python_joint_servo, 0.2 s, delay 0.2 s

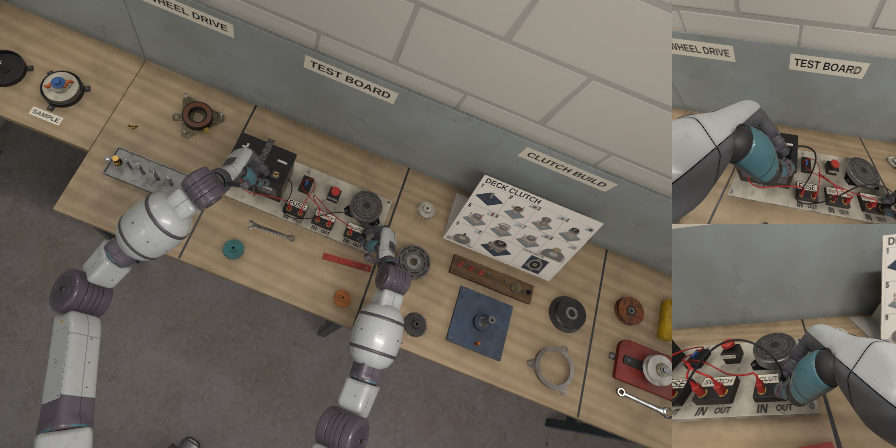R joints 91 6 -38 39 55 -49 25, 1061 22 67, 2 58 -81, 100 -2 1, 0, tips 23 45 154, 25 71 155, 9 56 78. L joints 89 45 -36 84 48 -75 70, 945 359 300, 32 -48 -81, -80 -60 4, 0, tips 23 -42 153, 26 -69 155, 9 -56 78. Torso joints 453. Base. Camera 504 31 1585, 33 6 -94, 57 -81 15
right.servo_j([1.585, 0.100, -0.666, 0.674, 0.964, -0.853, 0.439])
right.gripper.move(0.000)
right.move_thumb(0.023, 0.045, 0.154)
right.move_index(0.025, 0.071, 0.155)
right.move_middle(0.009, 0.056, 0.078)
left.servo_j([1.559, 0.778, -0.625, 1.461, 0.840, -1.310, 1.227])
left.gripper.move(0.000)
left.move_thumb(0.023, -0.042, 0.153)
left.move_index(0.026, -0.069, 0.155)
left.move_middle(0.009, -0.056, 0.078)
torso.move(0.453)
base.move(0.000, 0.000, 0.000)

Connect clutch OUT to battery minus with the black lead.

right.servo_j([1.589, 0.100, -0.666, 0.677, 0.963, -0.857, 0.443])
right.move_thumb(0.023, 0.044, 0.154)
right.move_index(0.025, 0.073, 0.155)
left.servo_j([1.558, 0.778, -0.624, 1.463, 0.840, -1.310, 1.228])
left.move_thumb(0.027, -0.058, 0.148)
left.move_index(0.028, -0.052, 0.149)
